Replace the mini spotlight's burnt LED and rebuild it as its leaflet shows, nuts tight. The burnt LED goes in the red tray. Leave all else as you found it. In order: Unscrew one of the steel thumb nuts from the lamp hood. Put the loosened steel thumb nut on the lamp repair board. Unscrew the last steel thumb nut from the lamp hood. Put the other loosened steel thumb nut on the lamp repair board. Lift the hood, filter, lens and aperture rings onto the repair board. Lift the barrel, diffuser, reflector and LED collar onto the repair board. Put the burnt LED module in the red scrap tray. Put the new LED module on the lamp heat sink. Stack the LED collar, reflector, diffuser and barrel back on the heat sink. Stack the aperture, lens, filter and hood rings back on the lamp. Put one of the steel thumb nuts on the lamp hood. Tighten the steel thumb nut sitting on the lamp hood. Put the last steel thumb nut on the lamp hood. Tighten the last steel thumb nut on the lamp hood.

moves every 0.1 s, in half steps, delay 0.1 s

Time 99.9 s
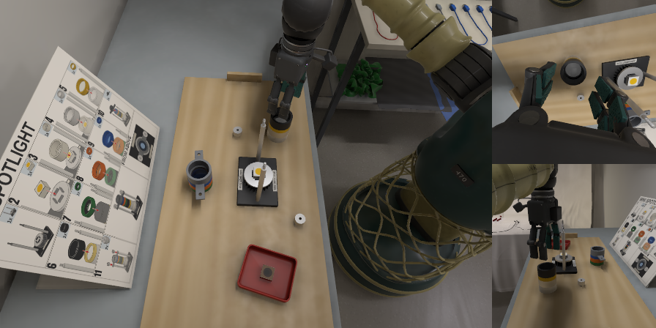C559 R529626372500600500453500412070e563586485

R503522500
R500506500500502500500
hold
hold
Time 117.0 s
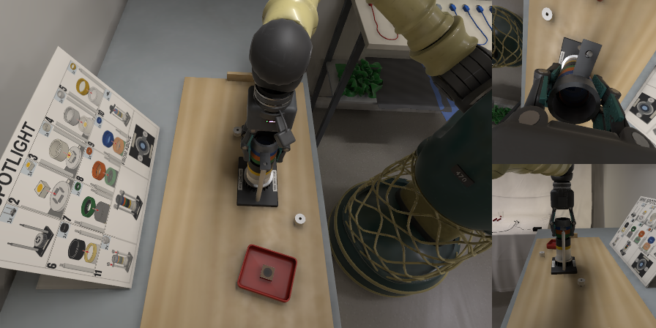C559 R515621334500600500400500502055e551564449

R501508498
R501508498
R501506498
hold
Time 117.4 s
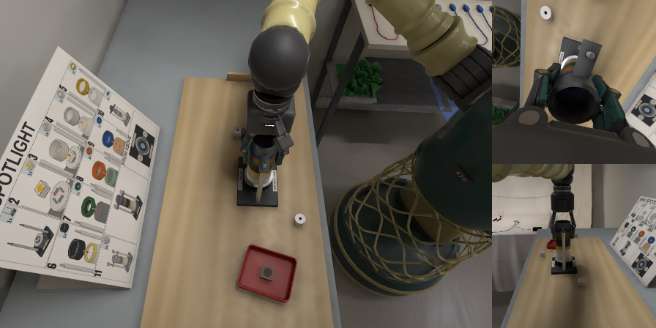C559 R515624334500600500400500502055e551565448

hold
R500502500500500500515
hold
hold
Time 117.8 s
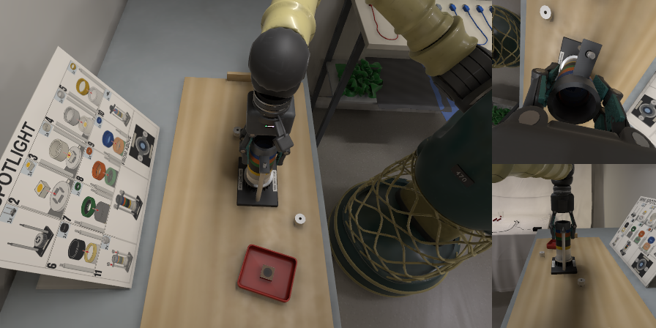C559 R515624334500600500400500502068e551565449

hold
R501488498
R501468498
R501442498e510482498
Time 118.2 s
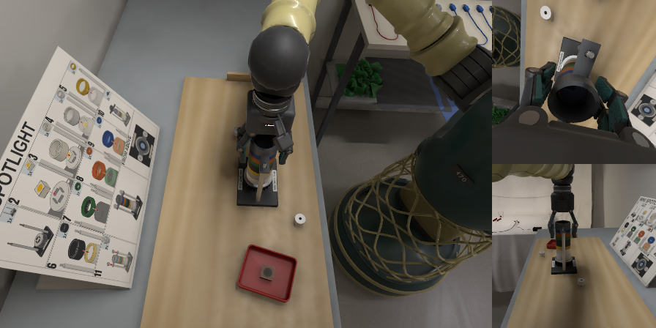C559 R514622334500600500400500502070e551564448

R503416500e512476494
R502402497e516468490
R509400489500496500500e518462481
R525416472502490501470e514464470
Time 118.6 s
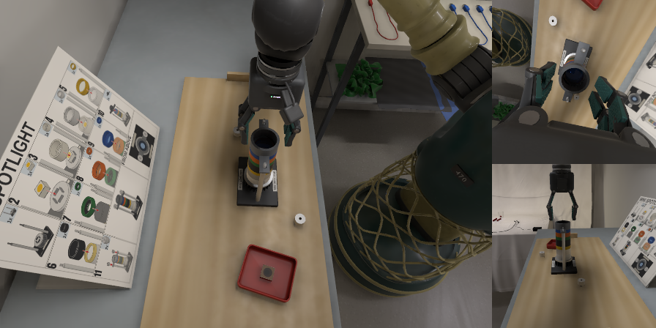C559 R515604333500600499400500501070e554559447

R546446449502486501500e505468458
R558484431500484500500e498476452
R562520426500482500500e492488450
R558548434500480500500e485500455
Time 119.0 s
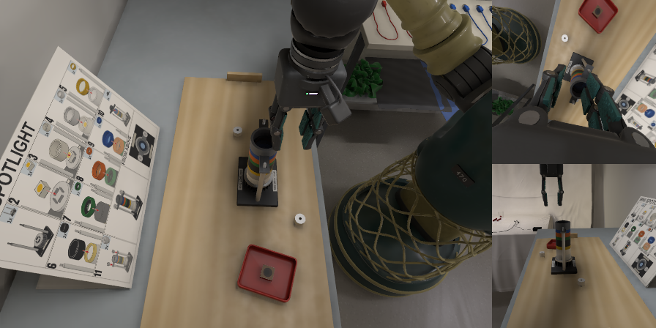C559 R525595322499600500400499491040e555552439

R552568442500478500500e481510459
R544580448498478499500e478518464
R537590458498478499500e474528469
R529594467498478499500e472532475
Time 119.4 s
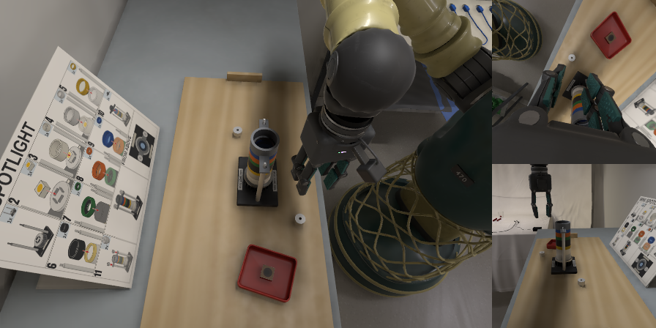C559 R536610309500600500403500474040e552553429

R523600475498478499500e472536478
R517598483500480500500e473538483
R512592489500482500500e476538488
R505574494498484499500e481534492
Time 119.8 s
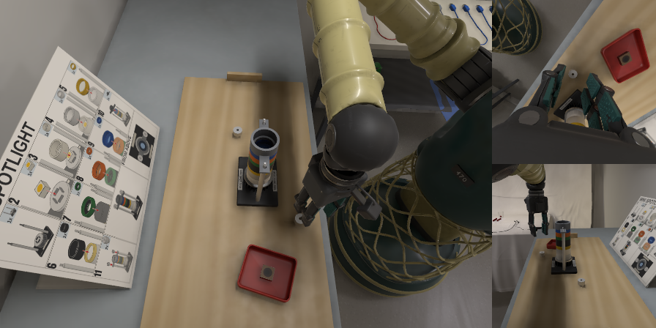C559 R540631304500600500409500459040e545561424

R504556498498486499500e484528497
R501534498499490502500
hold
hold
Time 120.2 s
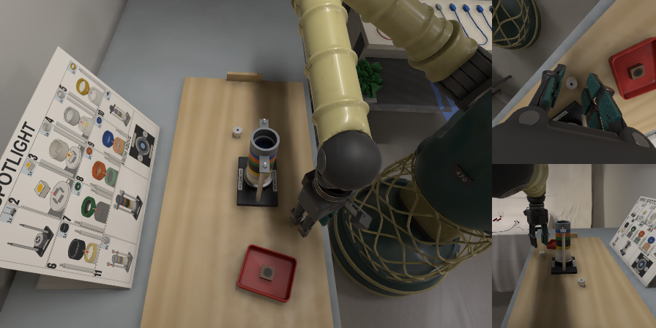C559 R541642304500600500413500451040e542566423

hold
hold
R500500500
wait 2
R501514498
R501528498
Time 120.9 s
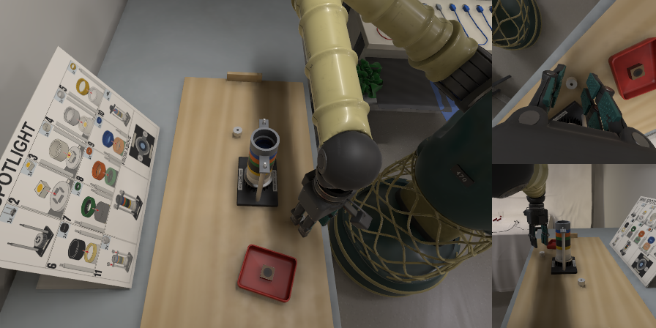C559 R541642304500600500413499451040e542566423

R501534498
R500532500e491518495
R500524500
R498514499
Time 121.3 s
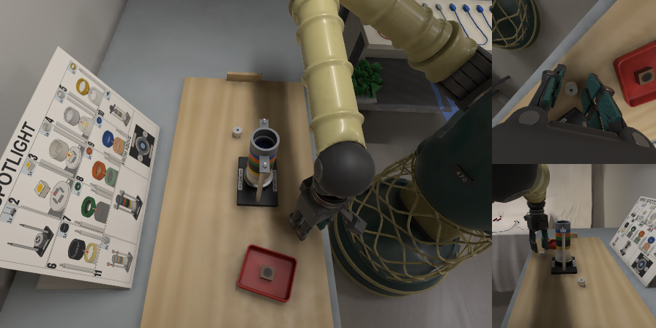C559 R541649303500600500413500451040e541569422

R501506498
hold
hold
R500498500500500500474
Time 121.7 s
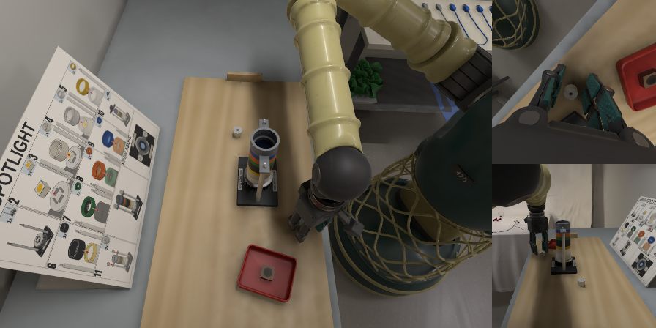C559 R541651303500600500413500451040e540570421

hold
hold
hold
hold
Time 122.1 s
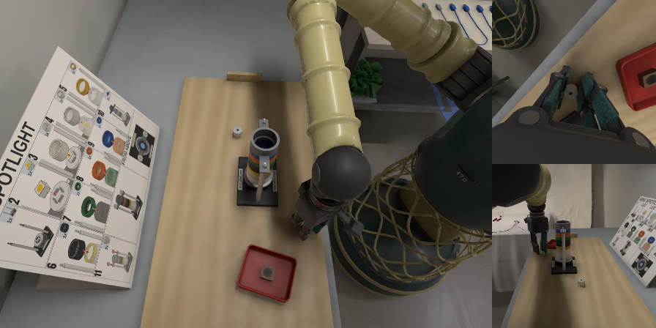C559 R541651303500600500413500451023e540570421

hold
R500480500500498500500
R500458500500496500500
R495432503500490500500e511482512
R487416507500484500500e513482516
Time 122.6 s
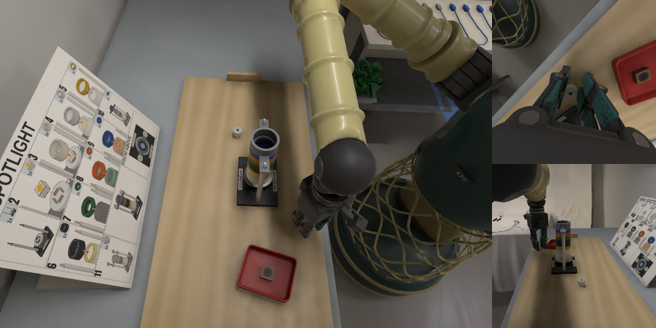C559 R541645303500600500414499449023e541568422

R479408514501482498500e513480518
R475406516501478498500e513480518
R471408517500476500500e513482518
R466410524502474501500e512486517
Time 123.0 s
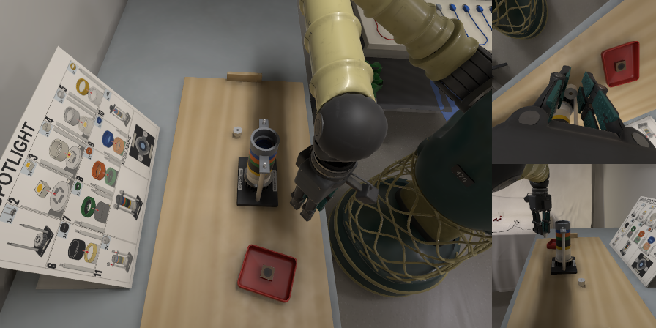C559 R536624307501600499423500436023e544564426

R460412527502474501500e510488516
R459418526502474501500e510490513
R457432525500476500500
R461450523500478500500
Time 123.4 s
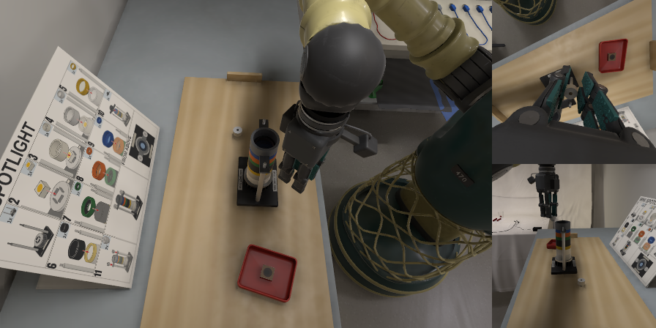C559 R527606312500600500437500422023e547561430

R472478516502482501500
R484502510500484503500
hold
R499502502500498500500
